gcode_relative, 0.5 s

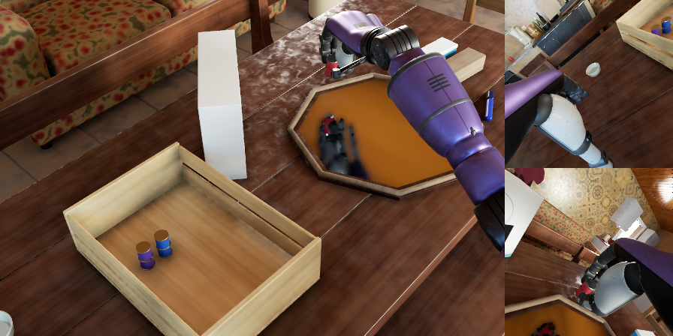R 1150 -950 887, 41 -22 -88, 78 -42 47, 19, tips 26 56 217, 37 106 219, 7 97 219, -21 97 212, -48 101 191. L 818 196 901, 0 0 -100, -100 0 0, 168, tips 26 19 216, 37 -182 218, 7 -183 219, -22 -184 213, -49 -181 180. Camera 292 199 1790, 54 -51 -67, -72 -69 -5

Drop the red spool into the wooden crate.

T1 G91 G1 X-20.5 Y33.9 Z23.9 A0.0 B0.0 C0.0 S4.5
